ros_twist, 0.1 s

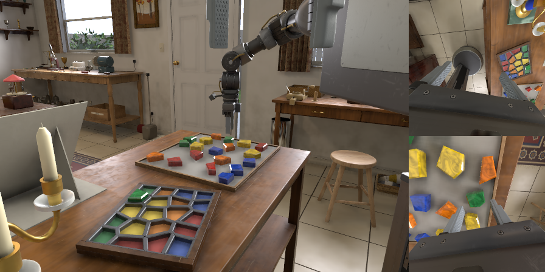R 182 -740 73, 0 -1 -100, -43 -90 0, 59. L 401 148 418, 0 0 -100, 49 -87 0, 110. Base. Camera 506 419 406, -17 -94 -29, -98 18 0

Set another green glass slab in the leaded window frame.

right_twist: {linear: {x: 0.007, y: -0.002, z: -0.041}, angular: {x: 0.04, y: 0.03, z: 0.00}}
right_gripper: {position: 0.059}
left_twist: {linear: {x: 0.000, y: 0.000, z: 0.000}, angular: {x: 0.00, y: 0.00, z: 0.00}}
left_gripper: {position: 0.110}
cmd_vel: {linear: {x: 0.000, y: 0.000}, angular: {z: 0.00}}
